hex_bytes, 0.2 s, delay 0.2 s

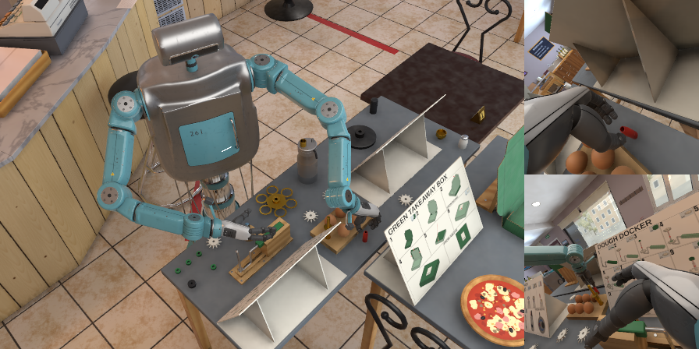R -102 1305 1000, 70 34 63, 68 -1 -74, 96, tips 15 -12 123, 21 106 124, 4 106 126. L 256 1408 1029, 0 100 0, -94 0 -33, 30, tips 15 -24 124, 21 -69 125, 4 -69 125. Base. Camera 1486, -5 73 68, 100 7 0

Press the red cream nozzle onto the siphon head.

80080080080080080000080080080080080080080080080080F7EF89B81D7FE7FEB01800800800800800800800800800800800800
